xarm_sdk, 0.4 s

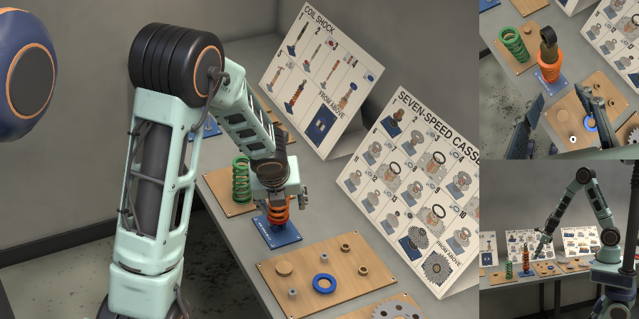R 535 -40 154, 47 1 -88, 37 -91 19, 67. Base. Camera -369 -291 1053, 72 28 -64, 37 -93 1
arm.set_servo_cartesian([534.8, -40.2, 154.2, 167.9, -25.6, 27.2])
arm.set_gripper_position(413)
base.move(0.0, 0.0, 0.0)

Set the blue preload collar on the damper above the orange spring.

arm.set_servo_cartesian([504.6, -96.7, 119.3, 170.0, -12.2, 50.1])
